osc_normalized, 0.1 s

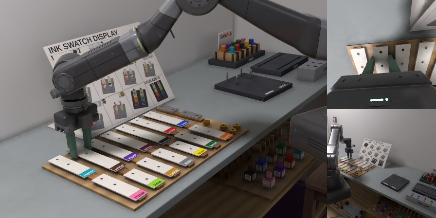R 430 618 27, 0 -1 -100, 37 -93 1, 39. Base. Camera -626 911 566, 82 -43 -37, -48 -88 -4

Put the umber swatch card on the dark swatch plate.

[0.001, -0.013, 0.077, 0.000, 0.000, 0.000, 1.00, 0.000, 0.000, 0.000]
